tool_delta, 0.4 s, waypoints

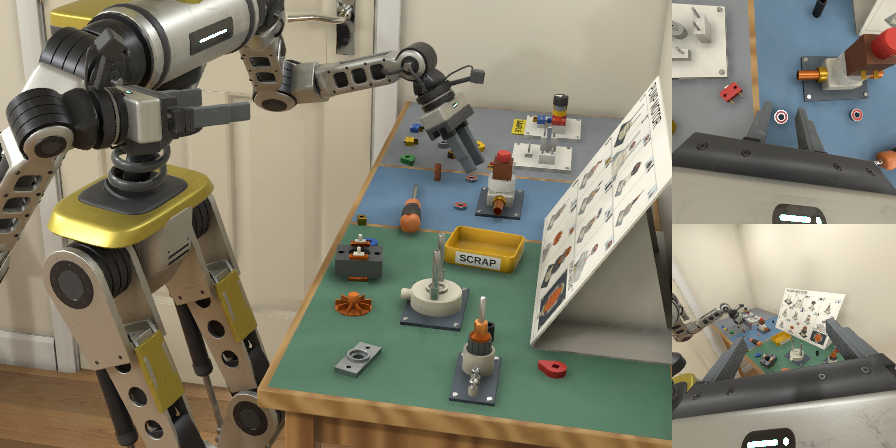R -138 405 1211, 83 7 55, 55 -14 -82, 110. L 256 716 1831, 51 82 -26, -46 0 -89, 33. Base. Camera 753, 0 42 91, 100 -1 0

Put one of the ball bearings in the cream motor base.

L484500523500500500500 B500500500
